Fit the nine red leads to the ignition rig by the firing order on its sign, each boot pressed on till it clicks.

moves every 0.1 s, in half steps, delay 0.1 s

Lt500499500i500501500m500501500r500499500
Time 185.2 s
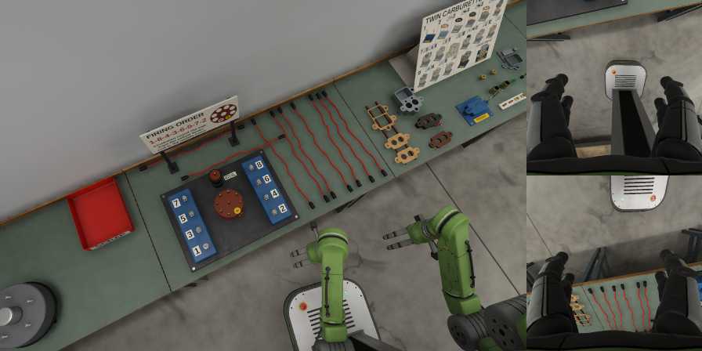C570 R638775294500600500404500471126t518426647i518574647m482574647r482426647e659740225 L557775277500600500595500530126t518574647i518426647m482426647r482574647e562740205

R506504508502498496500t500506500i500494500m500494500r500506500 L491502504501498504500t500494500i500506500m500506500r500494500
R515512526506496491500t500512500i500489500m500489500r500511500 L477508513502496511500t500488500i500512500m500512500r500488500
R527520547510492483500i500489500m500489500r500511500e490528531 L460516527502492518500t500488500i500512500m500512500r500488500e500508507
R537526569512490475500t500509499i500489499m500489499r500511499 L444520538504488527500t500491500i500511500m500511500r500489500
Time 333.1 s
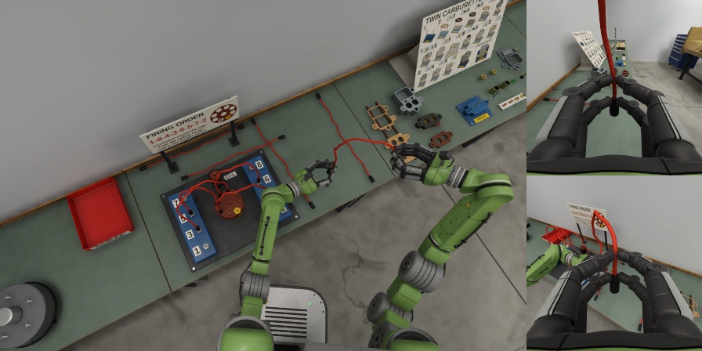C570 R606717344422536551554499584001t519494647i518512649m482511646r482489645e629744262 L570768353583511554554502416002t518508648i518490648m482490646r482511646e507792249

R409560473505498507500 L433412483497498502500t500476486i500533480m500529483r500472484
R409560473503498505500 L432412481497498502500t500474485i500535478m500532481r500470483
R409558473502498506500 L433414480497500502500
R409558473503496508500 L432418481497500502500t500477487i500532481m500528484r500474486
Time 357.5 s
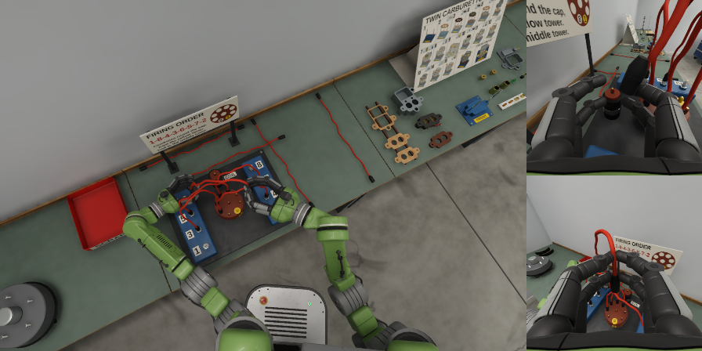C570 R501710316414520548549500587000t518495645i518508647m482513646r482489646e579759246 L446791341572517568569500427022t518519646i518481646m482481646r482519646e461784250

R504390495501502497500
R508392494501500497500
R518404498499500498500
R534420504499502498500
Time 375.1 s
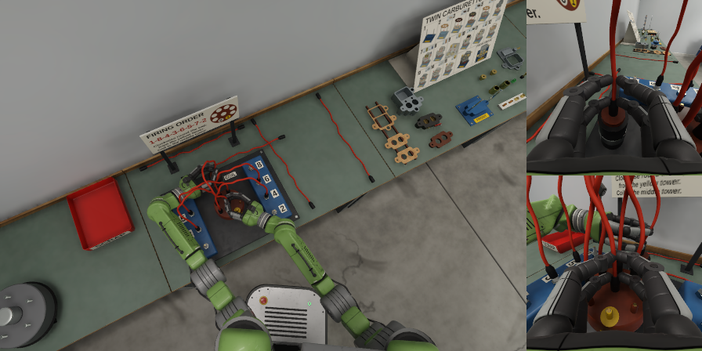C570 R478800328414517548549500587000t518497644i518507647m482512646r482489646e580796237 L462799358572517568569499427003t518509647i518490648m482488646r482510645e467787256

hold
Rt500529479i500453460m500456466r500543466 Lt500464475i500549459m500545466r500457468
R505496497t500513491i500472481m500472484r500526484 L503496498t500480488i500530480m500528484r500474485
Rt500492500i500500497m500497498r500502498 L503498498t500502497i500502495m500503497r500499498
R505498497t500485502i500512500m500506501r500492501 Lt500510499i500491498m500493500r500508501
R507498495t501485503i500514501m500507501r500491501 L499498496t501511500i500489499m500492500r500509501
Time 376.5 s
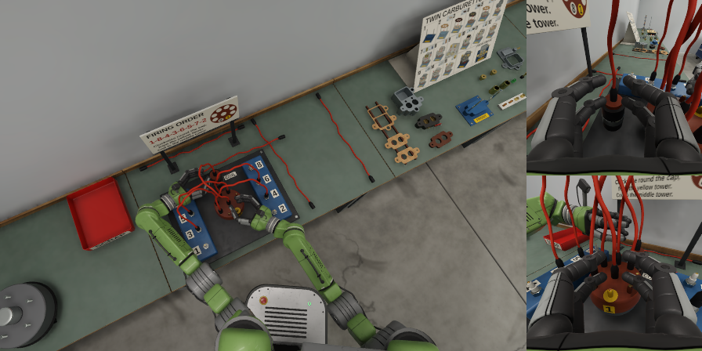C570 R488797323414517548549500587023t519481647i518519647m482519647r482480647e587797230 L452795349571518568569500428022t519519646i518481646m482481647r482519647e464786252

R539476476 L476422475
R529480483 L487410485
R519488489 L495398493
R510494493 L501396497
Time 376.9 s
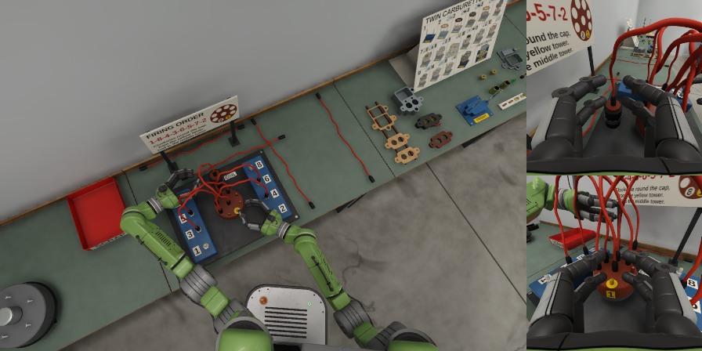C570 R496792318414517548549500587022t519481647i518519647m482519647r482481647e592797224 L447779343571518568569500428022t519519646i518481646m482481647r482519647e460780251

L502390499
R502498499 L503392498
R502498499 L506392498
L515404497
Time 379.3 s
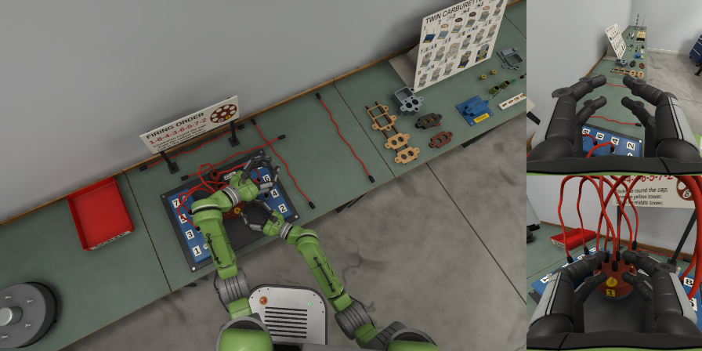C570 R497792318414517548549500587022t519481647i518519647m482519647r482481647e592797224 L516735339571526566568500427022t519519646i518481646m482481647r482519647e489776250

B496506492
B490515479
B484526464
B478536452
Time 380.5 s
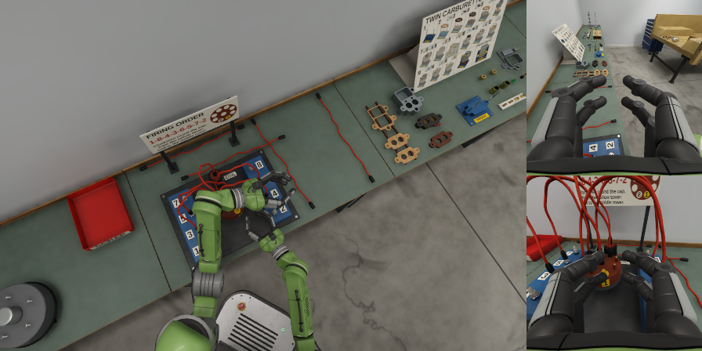C570 R504792311442517580581500559022t519481647i518519647m482519647r482481647e553797187 L530735322592526530531500405022t519519646i518481646m482481647r482519647e469776253

B487521472
B493510486
hold
hold
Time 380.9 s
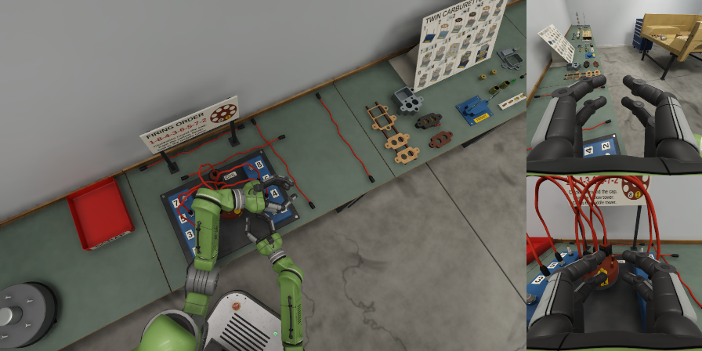C570 R504792310448517584585500553022t519481647i518519647m482519647r482481647e542797182 L531735319594526523524500403022t519519646i518481646m482481647r482519647e465776254

hold
hold
hold
hold
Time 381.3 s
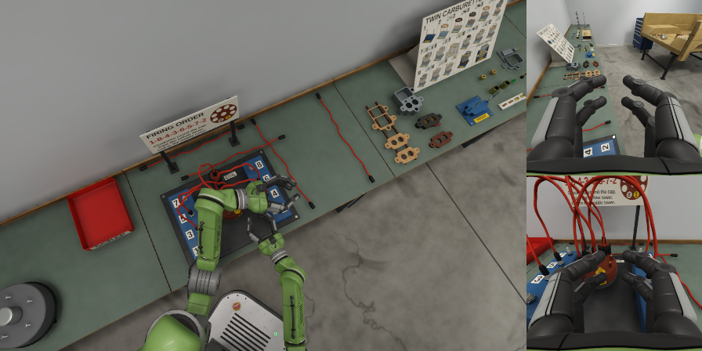C570 R506792310448517584585500553022t519481647i518519647m482519647r482481647e543797182 L532735319594526523524500403022t519519646i518481646m482481647r482519647e465776254

hold
hold
L457504505496490505500t500502500i500498500m500499500r500501500
Re500498500 L409508511493480507500t500507500i500493500m500493500r500507500e469504497
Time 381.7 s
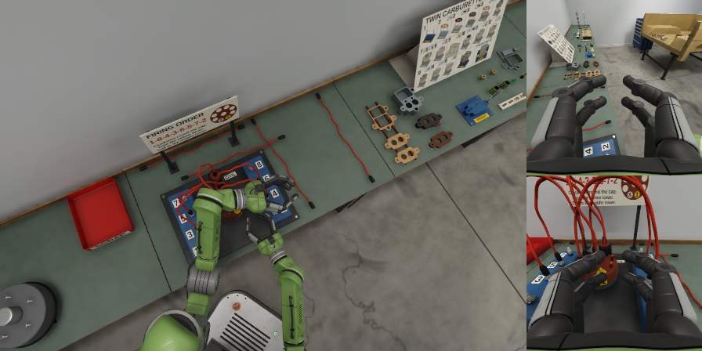C570 R505792310448517584585500553022t519481647i518519647m482519647r482481647e543797182 L531735320593527524525500403022t519519646i518481646m482481647r482519647e465776254

L391508514491478508500t500509500i500491500m500491500r500509500e464504500
L392508515490478510500e466496499
L392508515491478511500t500503500i500496500m500496500r500504500e463494503
L395510516491478511500e463494503
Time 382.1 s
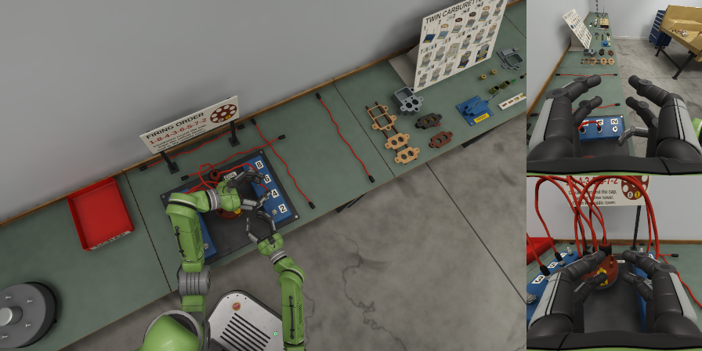C570 R505792309448517584585500553022t519481647i518519647m482519647r482481647e543797182 L507737324586535537541495409039t519528646i518473646m482473647r482527647e458776253

L395510516491478511500e463492503
L395510516491478511500e464490508
L393510517490476510500e462490509
L393510517490476510500e463488506
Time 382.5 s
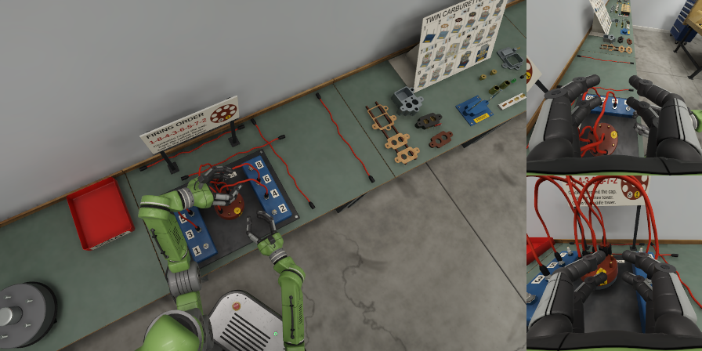C570 R505792310448517584585500553022t519481647i518519647m482519647r482481647e543797182 L483740328576544548556493417040t519528646i518472646m482472647r482528647e450775254

L395510516491476511500
L398512516492478510500
L401520519492478510500
L405532521492478510500
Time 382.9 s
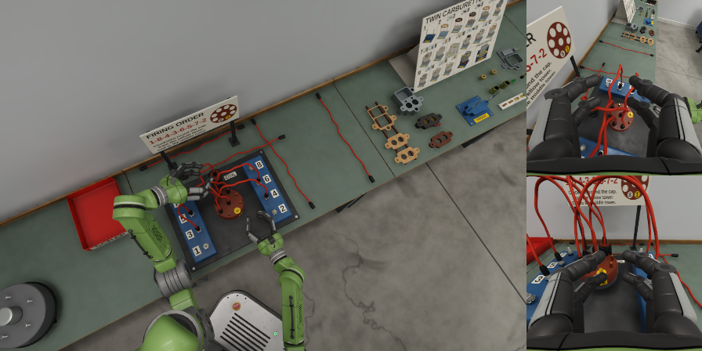C570 R505792310448517584585500553022t519481647i518519647m482519647r482481647e543796182 L459743333564552556570492429040t519528646i518472646m482472647r482528647e442771255

L412546524494480509500
L419556526495480506500
L423564526496480505500
L426568526496482505500
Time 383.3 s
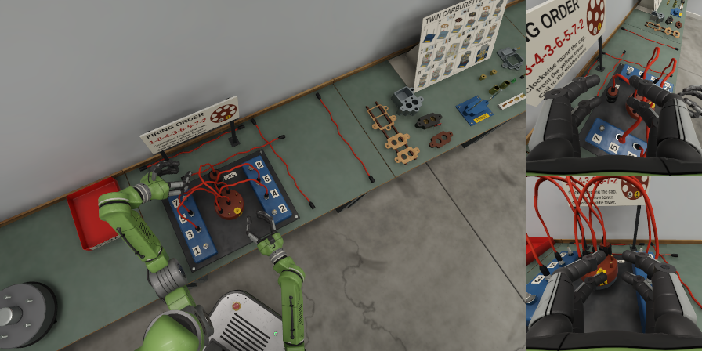C570 R505792310448517584585500553022t519481647i518519647m482519647r482481647e543796182 L440755339552558562580492440040t519528646i518472646m482472647r482528647e437773255

L427570528497482507500
L427570528497482507500
L425570529495482506500
L425570529496482505500
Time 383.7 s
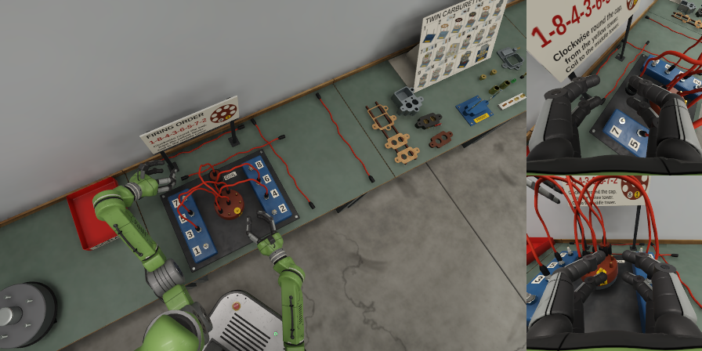C570 R505792310448517584585500553022t519481647i518519647m482519647r482481647e543796182 L423771346542562566587494451040t519528646i518472646m482472647r482528647e433779255

L425570529497482507500
L427570528497482507500
L427570528496482505500
L425570529496480505500
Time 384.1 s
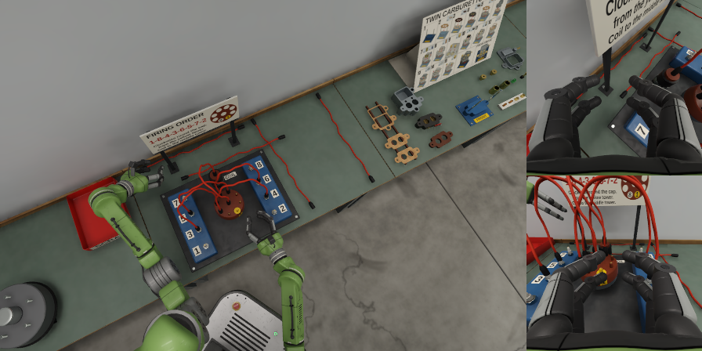C570 R505792310448517584585500553022t519481647i518519647m482519647r482481647e543796182 L406787353531566569593495463040t519528646i518472646m482472647r482528647e429782257

L425570529497480507500
L428570530497482507500
L431572527497482507500
Re500498500 L441574523497484507500e485514513
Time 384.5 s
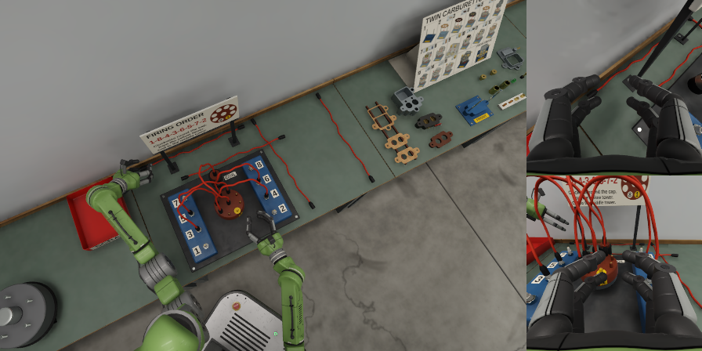C570 R505792310448517584585500553022t519481647i518519647m482519647r482481647e543796182 L389803360520569570597497475040t519528646i518472646m482472647r482528647e425784260

Re499506503 L455570516499488506500e493510507
L471562510499492503500
L485546506499494503500
L496530501
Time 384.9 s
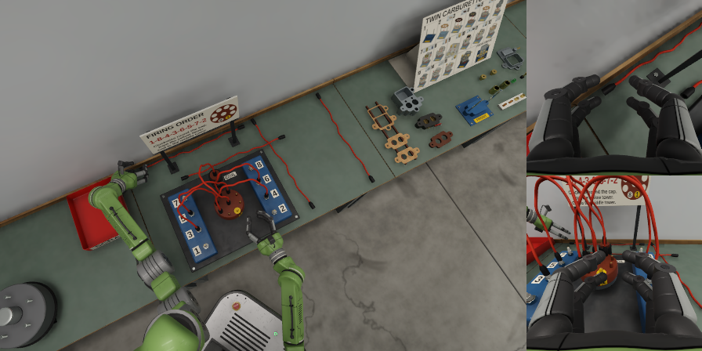C570 R505792310448517584585500553022t519481647i518519647m482519647r482481647e543797182 L380819364513571569598499483040t519528646i518472646m482472647r482528647e422785262

L502514499
hold
L502498499
hold
hold
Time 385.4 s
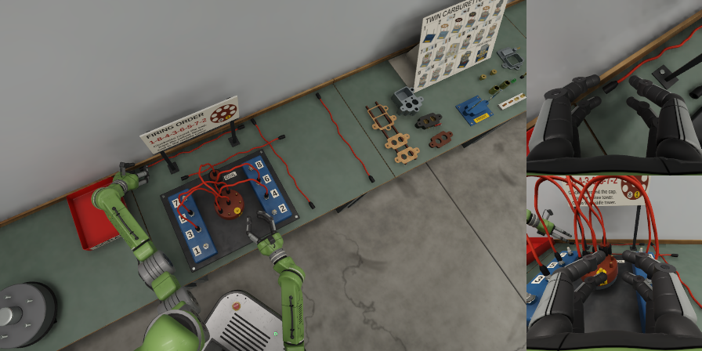C570 R505792310448517584585500553022t519481647i518519647m482519647r482481647e543797182 L380822364511571570599500484040t519528646i518472646m482472647r482528647e422786262

L506500505t500498500i500502500m500503500r500497500
L513502515t500492500i500508500m500509500r500491500
L515504519t500488500i500512500m500512500r500488500
L515504519t500489500i500512500m500511500r500489500
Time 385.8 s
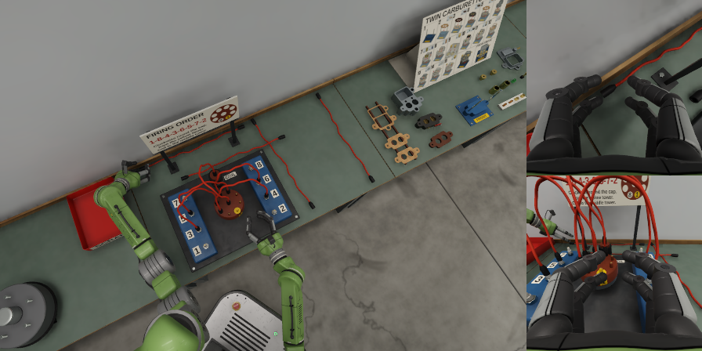C570 R505792310448517584585500553022t519481647i518519647m482519647r482481647e543797182 L381822367512571570599500483032t519524646i518476646m482477647r482523647e423786263

L514504517t500497499i500505499m500506498r500494498
L514502517t500490496i500515494m500516494r500484494
L514502517502502499500t499500500i500501500m500501500r500499500
L517502518t500492498i500511497m500510497r500490497
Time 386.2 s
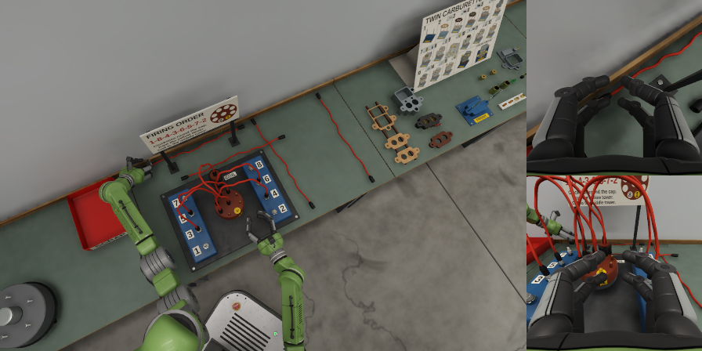C570 R505792310448517584585500553022t519481647i518519647m482519647r482481647e543797182 L384824371512571570599500483008t519513644i518489644m482490644r482510644e424785266

L515502519t500488495i500517492m500516492r500484492
L514504517t500501501i500499501m500499501r500501501
L513506515t500506503i500491504m500492504r500508504
L513504515
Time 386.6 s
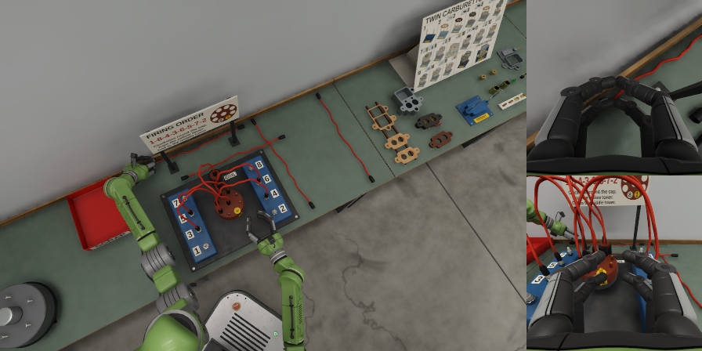C570 R505792310448517584585500553022t519481647i518519647m482519647r482481647e543797182 L387826376513571570598500483000t518509644i518494643m482493644r482507644e424784268

L511508512
L507516507
L502518503m500499500r500501500
L501518502
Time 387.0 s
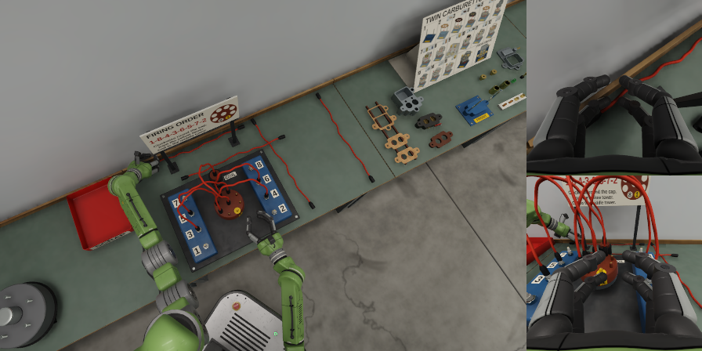C570 R505792309448517584585500553022t519481647i518519647m482519647r482481647e543797182 L389828378512571570599500483012t518514646i518486646m482488646r482514647e425783270

L502520503m500496501
L502510503
L501506502m500494502
Lm500493502
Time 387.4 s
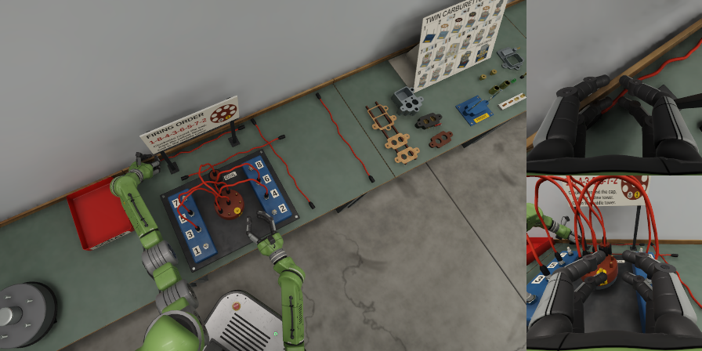C570 R505792309448517584585500553022t519481647i518519647m482519647r482481647e543797182 L389831379512571570599500483012t518514647i518486646m482490645r482514647e425783271

Lm500492502
Lm500491503
Lm500490503
hold
L502504499m500489503
L503504483m500488503
L505504468m500488504
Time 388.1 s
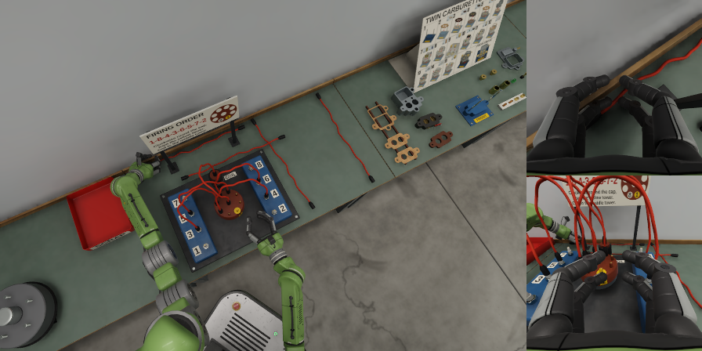C570 R505792309448517584585500553022t519481647i518519647m482519647r482481647e543797182 L390831378512571570599500483013t518514647i518485647m482488646r482514647e425784271

L504504456m500491502
L504508449i500504499m500496501
Re500498500 L504510442497498499500i500511496m500499500e514536464
L506510438i500519494m500502500e516536460
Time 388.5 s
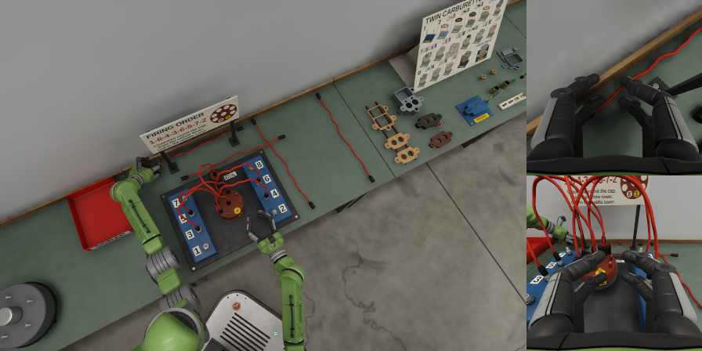C570 R505792310448518584585500553022t519481647i518519647m482519647r482481647e543797182 L391830373512569571598501482031t518514647i518467652m482478648r482514647e427788265

L505510436493496497500i500529491m500503499e519528463
L503510430493492497500t500497500i500512496m500506499r500497500e519526463
L504514435t500495500i500479495m500509498r500495500e518524466
L504504466i500461497r500495500e512512485
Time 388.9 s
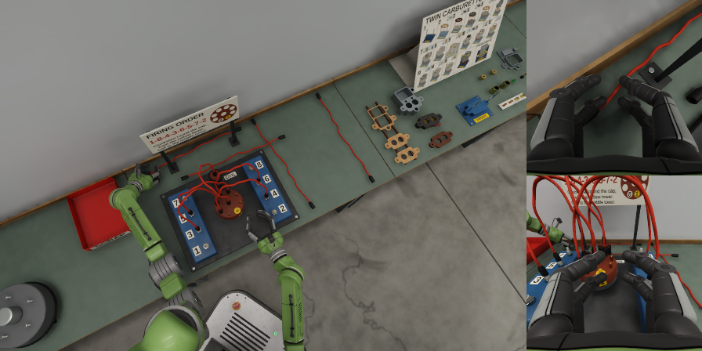C570 R505792310448517584585500553022t519481647i518519647m482519647r482481647e543797181 L391831364512570570598501482022t518513647i518475648m482482648r482513647e429793260

Lt500495500m500507499r500494500e503502501
Lt500495500m500506500r500494500
L501506504497498499500t500495500m500505500r500494500
L502504496t500495500m500505500r500494500
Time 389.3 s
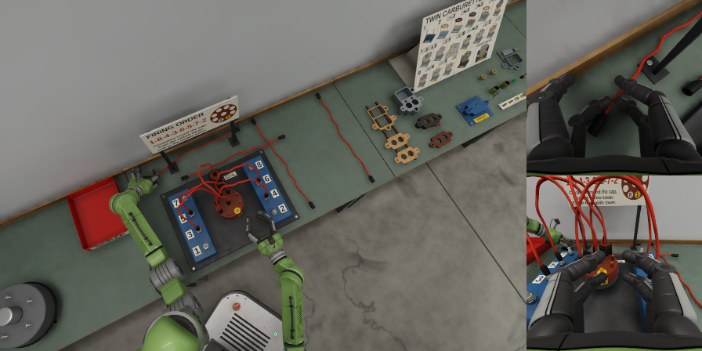C570 R505792310448517584585500553022t519481647i518519647m482519647r482481647e543797182 L391831363511571570599500484055t518507647i518435647m482489647r482508647e430794257

L503504491t500495500i500499500m500506499r500493499
L504506485497498499500t500498499i500504501m500506498r500495498
L505506475492498498500t500492495i500518502m500517492r500484492
L507506461487498499500t500485491i500532502m500528485r500474484
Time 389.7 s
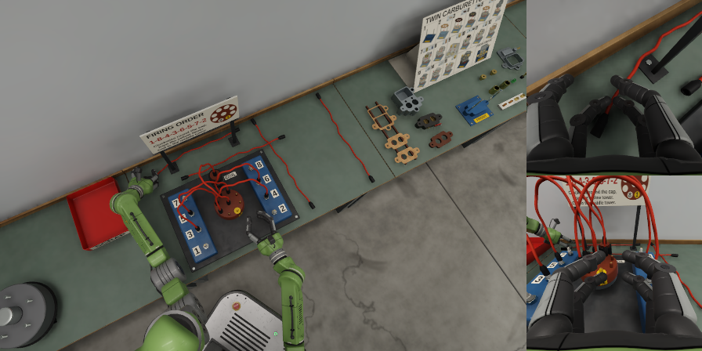C570 R505792310448517584585500553022t519481647i518519647m482519647r482481647e543797182 L391831361510572569599500485050t518502646i518436647m482489648r482505648e431795257

L507506447484496501500t500481488i500539499m500535479r500466477
L508504437479494502500t500486492i500529498
L509504431477494501500t500492496i500520496m500536479r500465478
L509504428476494500500t500497500m500538478
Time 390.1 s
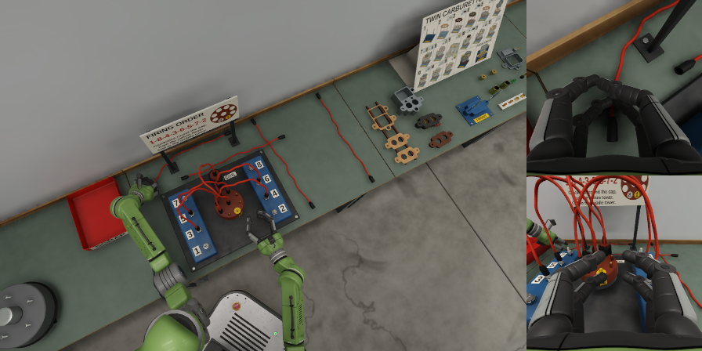C570 R505792310448517584585500553022t519481647i518519647m482519647r482481647e543797182 L393831350507580560599499489000t518483635i518474647m482492646r482503647e434796253

L509504428476494500500i500509497m500539478
L508506429476494500500t500498499i500510496r500465476
L508506429476494500500m500539476
L509508428476496500500i500510496e514504481
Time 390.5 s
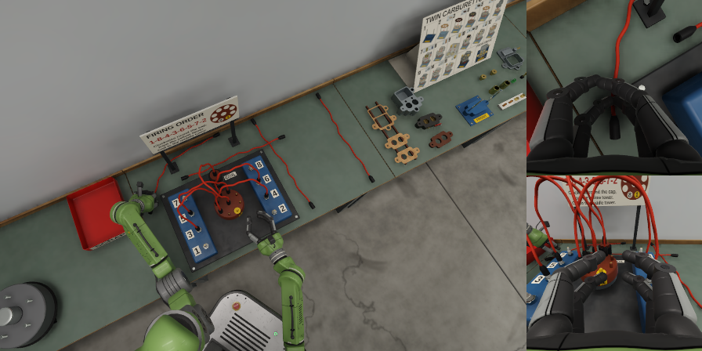C570 R505792310448517584585500553022t519481647i518519647m482519647r482481647e543797182 L394831336504589546600499494000t518484637i518474647m482494648r482504648e437796248

L509508428474494501500m500538475e514504481
L508508427474494501500e513502484
L508508427476494500500
L508508429476494500500
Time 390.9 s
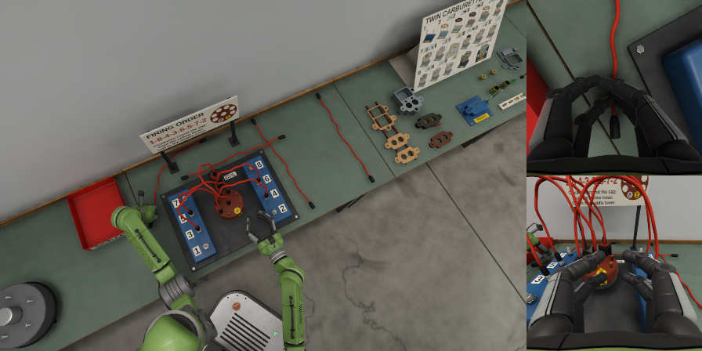C570 R505792310448517584585500553022t519481647i518519647m482519647r482481647e543796182 L396832321501595531600499499000t518483637i518474646m482494648r482505649e440796244

L508506437478496500500
L507506447481496501500
L506504459486496500500
L503504472490498500500
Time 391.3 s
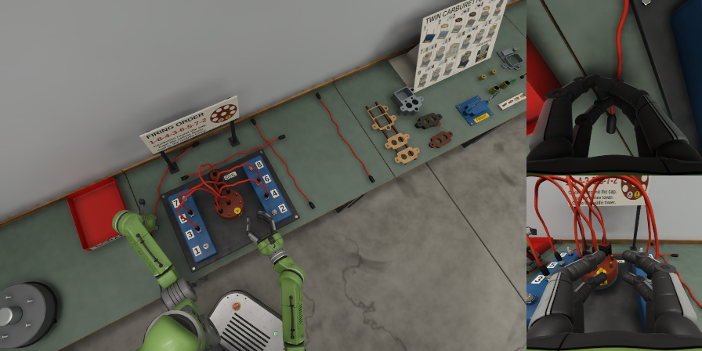C570 R505792310448517584585500553022t519481647i518519647m482519647r482481647e543796182 L397832309500598517600500502000t518483637i518473646m482495648r482505649e442795241

L500504483
hold
L502504492
hold
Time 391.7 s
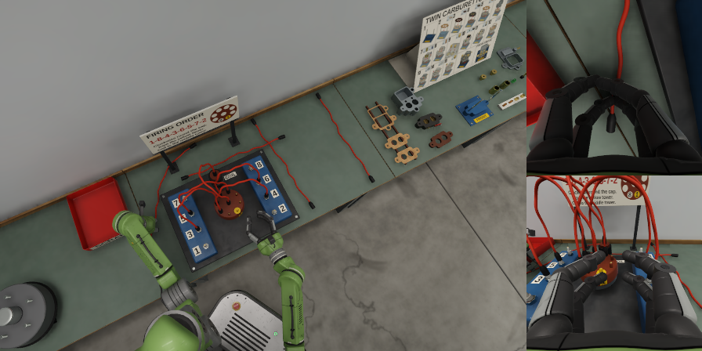C570 R505792310448517584585500553022t519481647i518519647m482519647r482481647e543796182 L397832307500599515600500503000t518483637i518474646m482495648r482505649e443794240

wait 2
Lt500499500
Lt500504502i500509497m500529481r500471481
Lt500520507i500504499m500506493r500494493
Lt500538509i500499500m500483498r500517498
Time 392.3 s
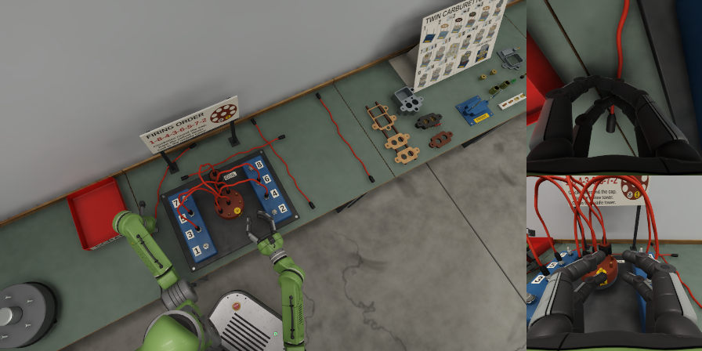C570 R505792310448517584585500553022t519481647i518519647m482519647r482481647e543796182 L398832307500599515600500503000t518484637i518474646m482495648r482505649e443794240

Lt500536507i500496501m500477499r500523498
Lt500526503m500474500r500527500
Lt500513501m500485500r500515500
Lt500505499m500495500r500505500
